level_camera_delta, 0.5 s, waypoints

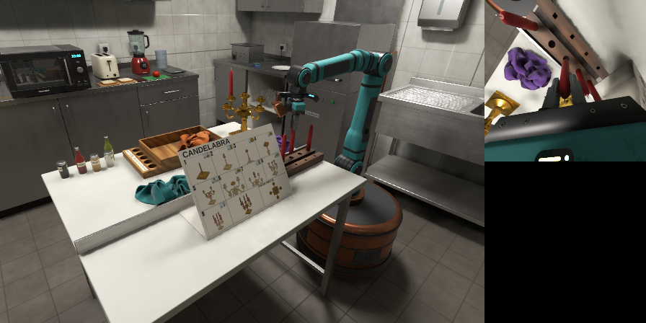R 245 466 1220, 0 100 0, 16 0 -99, 20. Base. Camera 663, 1 47 88, 100 -2 0

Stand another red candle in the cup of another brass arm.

R374411605500500501480 B500500500
